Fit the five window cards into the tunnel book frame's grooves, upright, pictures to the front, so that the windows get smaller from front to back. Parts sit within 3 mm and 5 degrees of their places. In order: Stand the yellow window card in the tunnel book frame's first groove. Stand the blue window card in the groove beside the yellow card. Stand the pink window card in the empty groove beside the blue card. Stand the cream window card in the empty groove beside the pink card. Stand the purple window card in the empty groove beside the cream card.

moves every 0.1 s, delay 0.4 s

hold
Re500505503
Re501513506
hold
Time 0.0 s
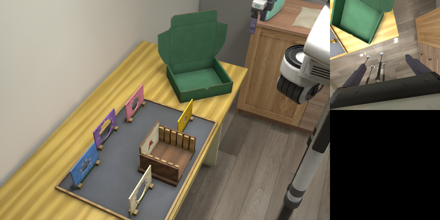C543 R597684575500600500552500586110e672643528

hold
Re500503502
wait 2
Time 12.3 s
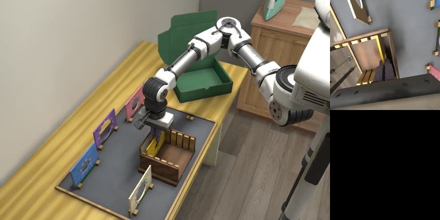C543 R494732460500600500410500543004e557661525

R500500500500500500511
hold
hold
hold
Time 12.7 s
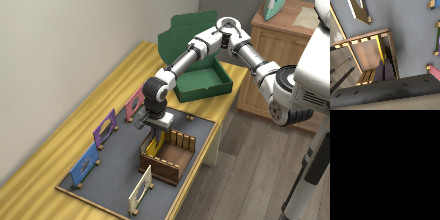C543 R494732460500600500410500543004e557662525

hold
hold
hold
hold
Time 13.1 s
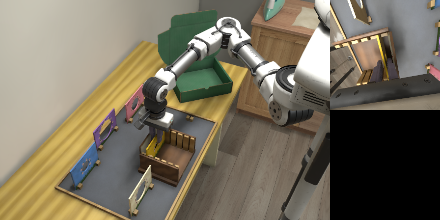C543 R494732460500600500410500543015e557661525

R500491500
R500481500500500500525
R497467500
R491461498e497480494
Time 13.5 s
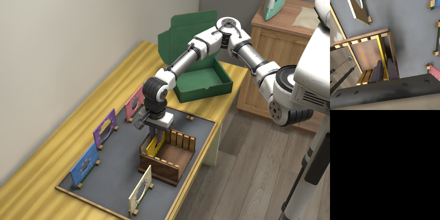C543 R494732460500600500410500543015e557661525

R476467492
R462479487
R453492485
R450499485e461502473
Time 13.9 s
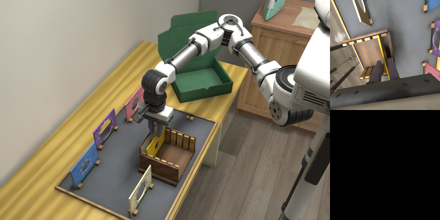C543 R493720460500600500410500543033e557656524

R450502484e462503471
R450501484e463504469
R450502484e465505467
R450503485
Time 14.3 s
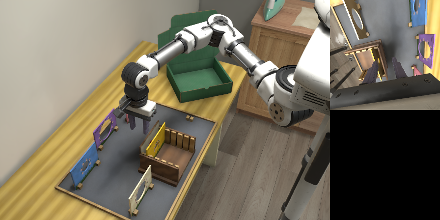C543 R475715454501600500410501543040e543655515

R450503484501500501500
R451504485
R455511486
R461519489
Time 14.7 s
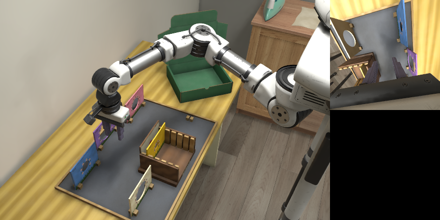C543 R454715447501600499410501543040e528657501

R474525492e485514474
R485526496e491512485
R493522499e497509495
R497516500e499508499
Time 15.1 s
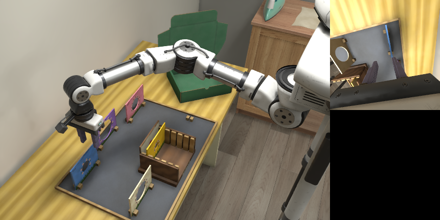C543 R436719441501600500410501543040e516663484

R500509500
hold
hold
hold
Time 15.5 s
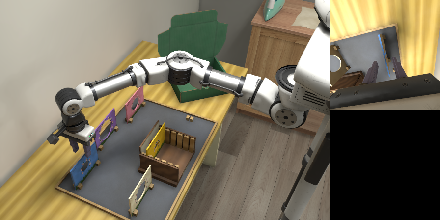C543 R432728440500600500410500543040e513667479

R500510500500500500477
R500519500
R500521500
R500515500
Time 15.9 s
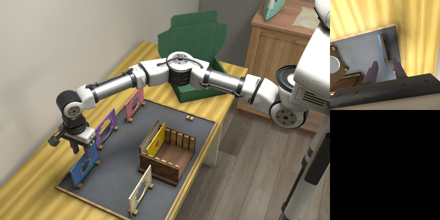C543 R432729440500600500410500543040e513668480

R500508500
hold
hold
R500500500500500500470
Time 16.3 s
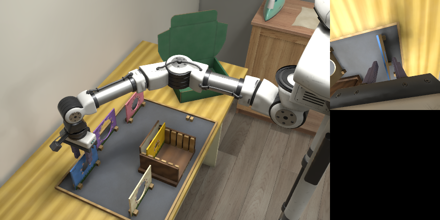C543 R432736440500600500410500543040e513672480

hold
hold
hold
hold
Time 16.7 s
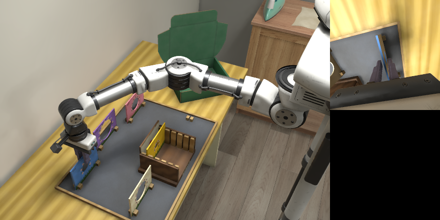C543 R432737440500600500410500543004e513672480

hold
R500489500
R500476501e501485500
R501460501e502477500
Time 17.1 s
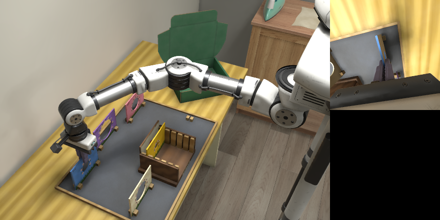C543 R432737440500600500410500543004e513672480

R503450501e504473501
R508446502
R515447504
R527454507
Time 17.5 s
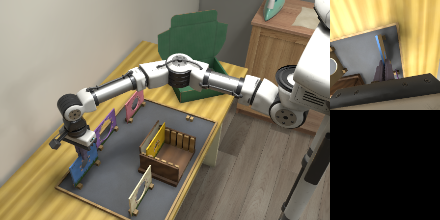C543 R432728440500600500410500543004e513667480

R538462509e525474532
R546474512e530478538
R551483513e534483540
R554492513e536489540
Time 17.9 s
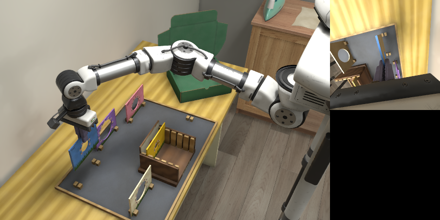C543 R438706442500600500410499543004e518656485

R556498513e537493538
R556500514e538495535
R555501514e540494532
R555501514
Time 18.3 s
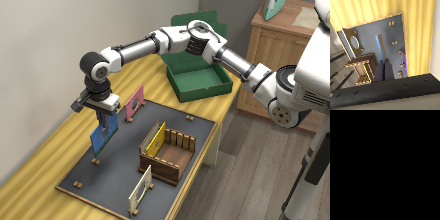C543 R459698447499600501410499543004e531648501

R553501513
R548503511
R539506509
R527510506e522503512
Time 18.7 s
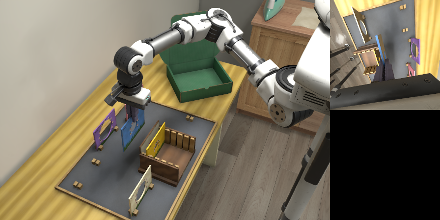C543 R482698453499600501410499543004e548646515

R516513504e513503507
R507511502
R502507501500500500500
R500503500
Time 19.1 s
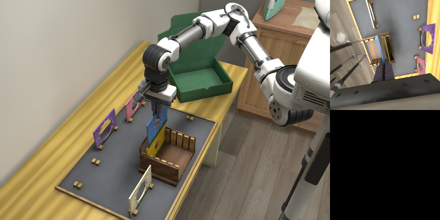C543 R498700457500600501410500543004e561647523

R500502500
hold
hold
hold
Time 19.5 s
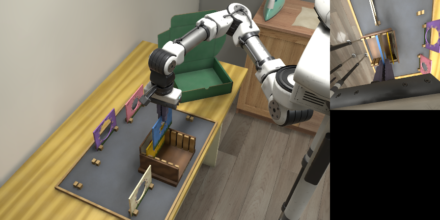C543 R500704458500600501410500543004e562648524

R500508499
R499516499
R499521500
R500520501
R500517500
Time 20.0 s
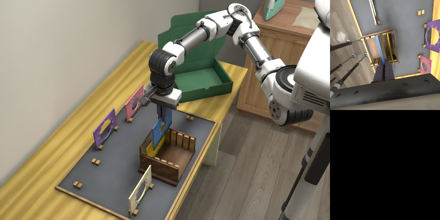C543 R500704458500600501410500543004e562649524

R500514500e500502501
R500517500
R500521500
R500526500
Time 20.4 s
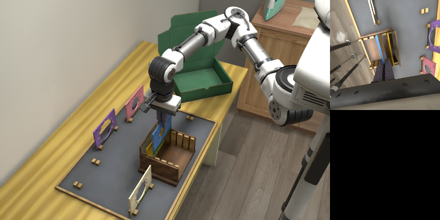C543 R500712458500600501410500543004e561653525

R500528500
R500526499
R500522500e497507500
R500516500e498505500
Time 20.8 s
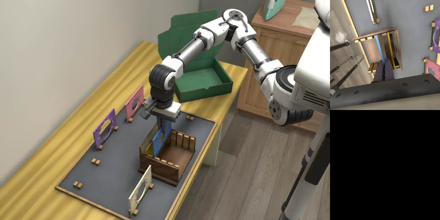C543 R500720458500600501410500543004e560656525

R500510500
R500506500
R500504500
hold
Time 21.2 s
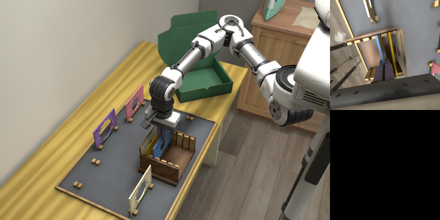C543 R500730458500600501410500543004e559660525

hold
R500500500
hold
hold
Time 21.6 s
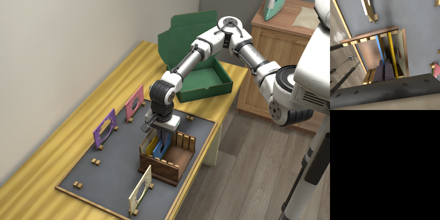C543 R500733458500600501410500543004e558661526

hold
R500500500500500500511
hold
hold
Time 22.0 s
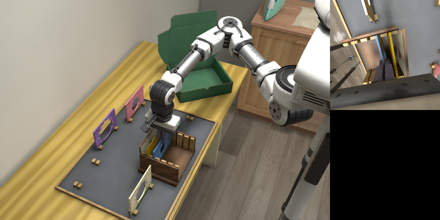C543 R500733458500600501410500543004e558661525

hold
hold
hold
R500490500
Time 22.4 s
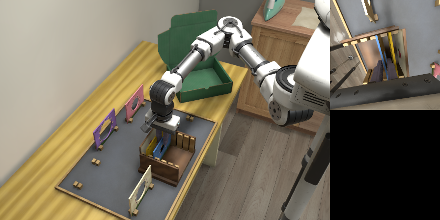C543 R500733458500600501410500543015e558661525

R500479501500500500525
R498466505
R495460511e510481500
R488467525e513485502
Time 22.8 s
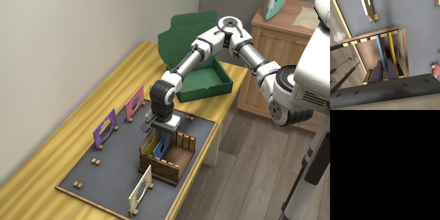C543 R500731458500600501410500543015e558661525

R482481538e514495505
R479493547e513503506
R478499550e511507506
R478501550e507507504
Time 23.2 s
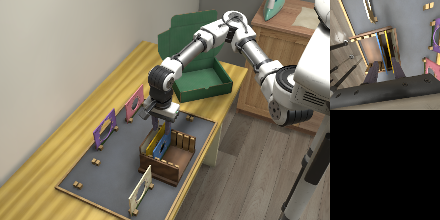C543 R498717463500600501410500543040e562654526

R477502549e504507503
R477502549e499506501
R477502549e499506501
R478501549e494505499
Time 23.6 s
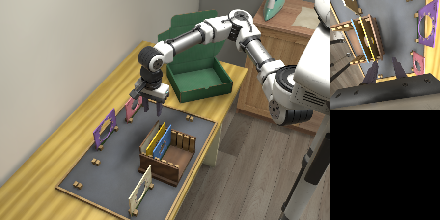C543 R488715483500600500410500543040e567656528

R478503548e491506498
R479509545e490509498
R482516539e490512498
R487523527e493514499
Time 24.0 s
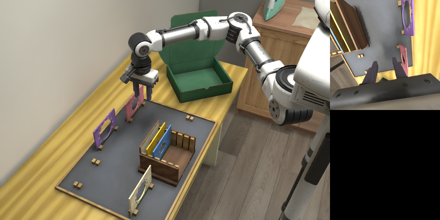C543 R479716503500600500410500543040e566659528

R493527515e495514500
R496523506
R499516502500500500500
R499508501
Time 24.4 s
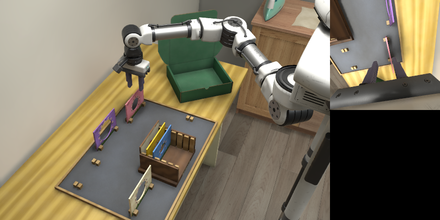C543 R471721519500600500410500543040e562664527

hold
hold
hold
R499510500500500500477
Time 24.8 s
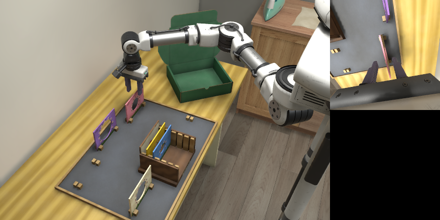C543 R470729521500600500410500543040e561668528

R498520501
R499522501
R500516500500500501500
R500508499
hold
